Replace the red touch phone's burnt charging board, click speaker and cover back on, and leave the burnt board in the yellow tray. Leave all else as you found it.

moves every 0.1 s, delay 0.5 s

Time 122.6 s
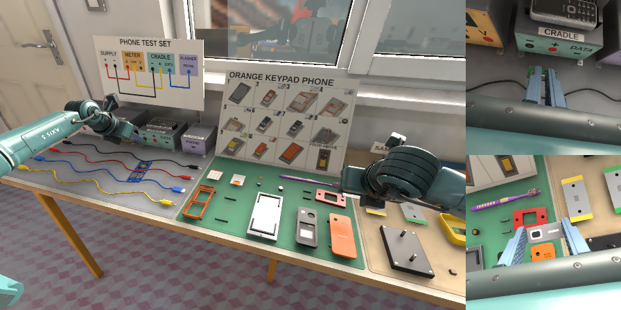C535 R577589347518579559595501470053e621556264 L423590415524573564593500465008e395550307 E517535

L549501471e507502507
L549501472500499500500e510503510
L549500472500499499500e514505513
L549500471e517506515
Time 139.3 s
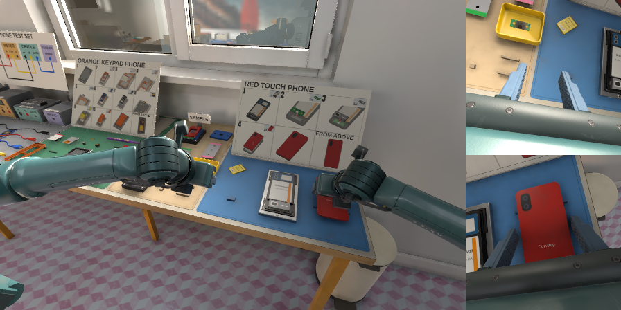C535 R572605361517578561596501472081e612563271 L483586359519574565596500472050e400553310 E517535

R500500500500500500490
R500500500500500500490
hold
hold
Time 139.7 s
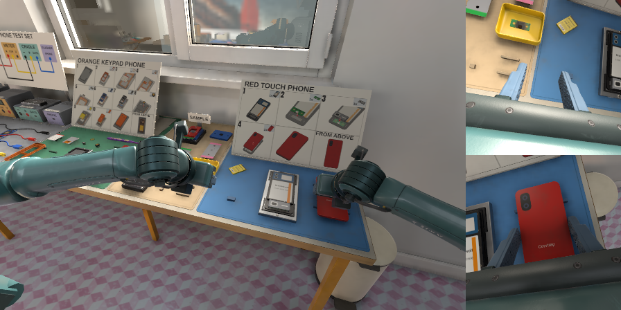C535 R572605361517578561596501472073e612563271 L483586359519574565596500472050e400553310 E517535

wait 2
R499488500
R496478500
R483479502e492488513
R467487505
R457494507
R453499508
R452500508
R454500507500500501500
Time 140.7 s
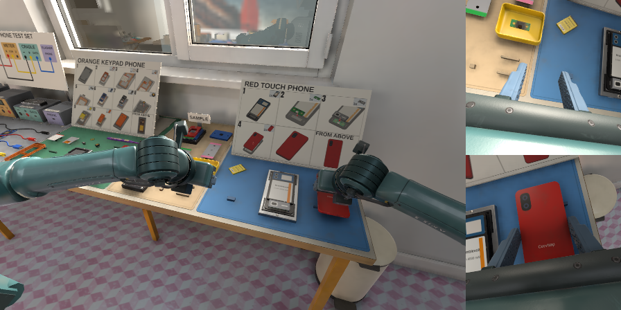C535 R571600361517578561596501472073e612561272 L483586359519574565596500472050e400553310 E517535

R465506505
R479511503
R490509502
hold
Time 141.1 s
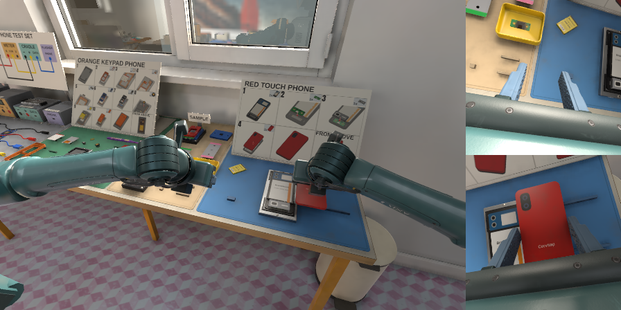C535 R554597364517578560596501472073e601559281 L483586359519574565596500472050e400553310 E517535

R500500500500500500500
hold
hold
hold
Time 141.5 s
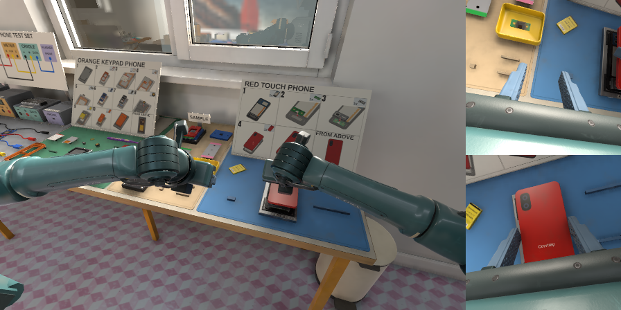C535 R540599366517578560596501472073e589561287 L483586359519574565596500472050e400553310 E517535

R499503499
R499506499
R499507499
R500506500
R500506500
R500506500
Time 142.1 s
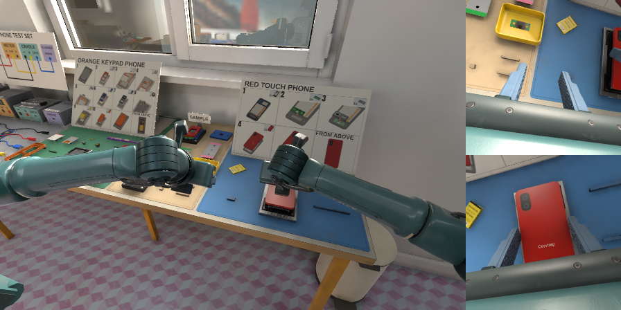C535 R538600366517578560596501472073e588561288 L483586359519574565596500472050e400553310 E517535

R500509500
R500511500
R500514500
R500516500
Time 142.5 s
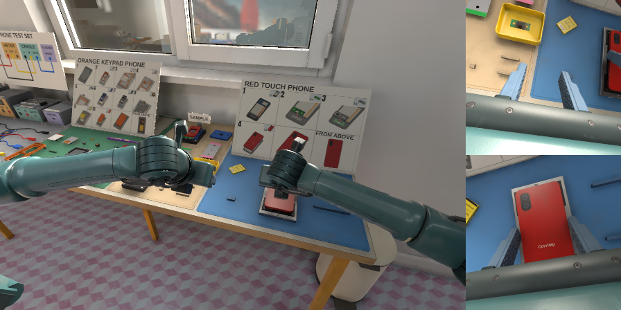C535 R538603366517578560596501472073e588563287 L483586359519574565596500472050e400553310 E517535

hold
hold
R500509500
R500504500
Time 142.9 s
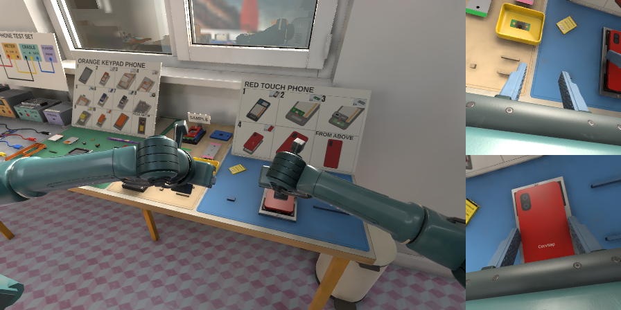C535 R538603366517577561596501472073e588563287 L483586359519574565596500472050e400553310 E517535

R500502500 L500500501
R500502500498500501511
hold
R500501500
hold
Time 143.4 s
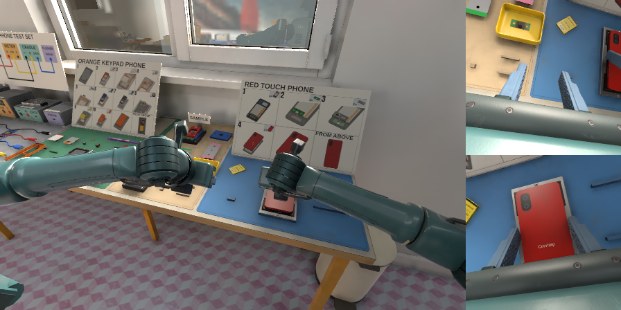C535 R538603366518577562596501472073e588563287 L483586359519574565596500472050e400553310 E517535

R500498500
R501489498
R503479492
R508474478
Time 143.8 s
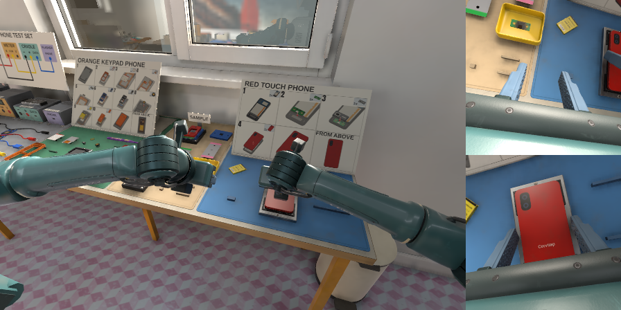C535 R538603366517578560596501471084e588563287 L483586359519574565596500472050e400553310 E517535

R514475464
R517476458
R518476457
R518477456
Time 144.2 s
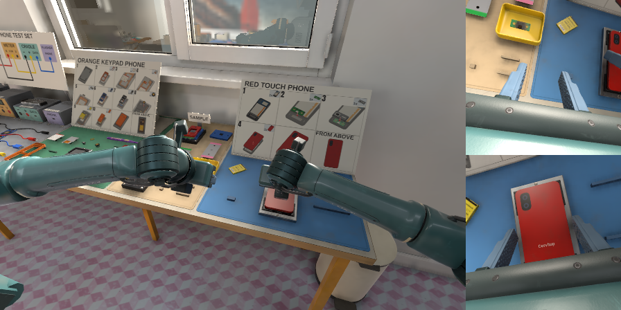C535 R538601365517578560596501472084e588562287 L483586359519574565596500472050e400553310 E517535

R517478458e525487485
R514482466e521483488
R510487475e516482491
R506493487e509488495
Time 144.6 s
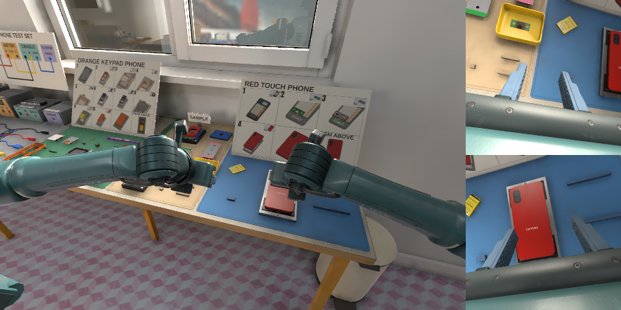C535 R543590352516578560596502472084e599559283 L483586359519574565596500472050e400553310 E517535

R502498496
hold
hold
hold
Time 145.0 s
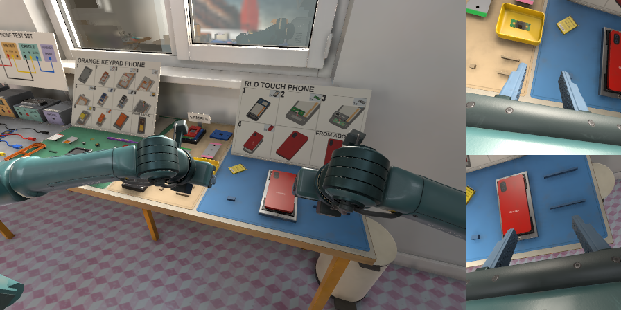C535 R550580335517578561596501472084e610554277 L483586359519574565596500472050e400553310 E517535

hold
hold
hold
hold
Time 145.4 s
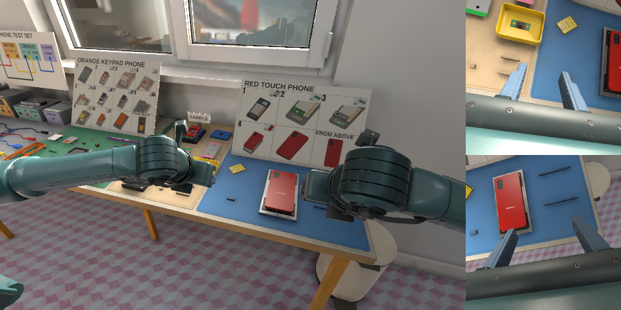C535 R552578331517578560596501472084e612551275 L483586359519574565596500472050e400553310 E517535

hold
hold
hold
hold
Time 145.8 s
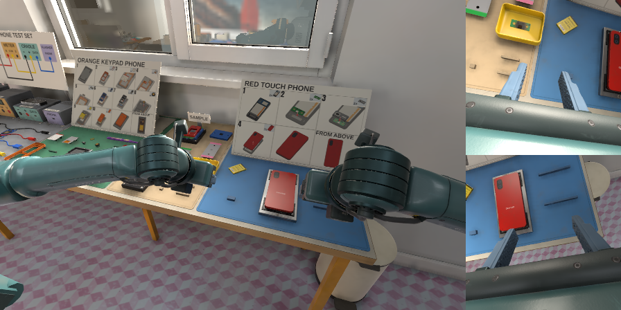C535 R552579332517578560596501472084e612551275 L483586359519574565596500472050e400553310 E517535

hold
hold
hold
hold
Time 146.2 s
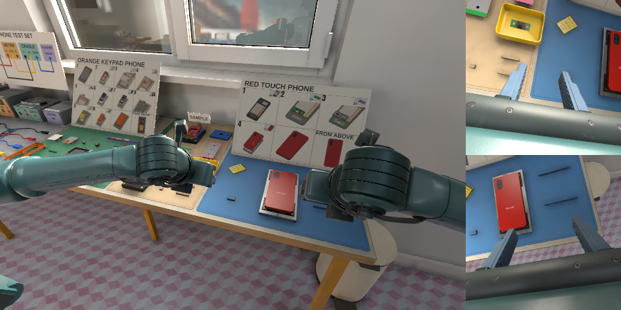C535 R552579332517578560596501472084e612551275 L483586359519574565596500472050e400553310 E517535

done
